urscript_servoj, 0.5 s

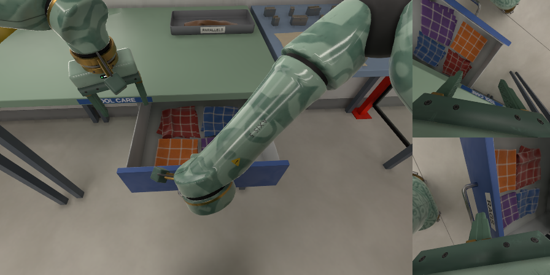R joints 118 -2 -127 124 -142 77 22, 392 -8 821, 42 1 -91, 91 3 42, 0. L joints 132 34 -122 104 -98 80 -121, 526 167 966, 14 0 -99, -32 95 -5, 81. Torso joints 249. Base. Head -3 52. Camera 180 -4 1276, 61 -3 -79, -5 -100 0
servoj([2.0636, -0.0316, -2.2195, 2.1593, -2.4765, 1.3483, 0.3794]) # right
rq_move(255) # right
servoj([2.3109, 0.5851, -2.1319, 1.8230, -1.7082, 1.3953, -2.1133]) # left
rq_move(67) # left
set_torso([0.249])
set_base([0.000, 0.000, 0.0000])
set_head([-0.0528, 0.9090])

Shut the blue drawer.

servoj([2.0602, -0.0141, -2.2295, 2.1084, -2.4615, 1.3161, 0.3339]) # right
rq_move(254) # right
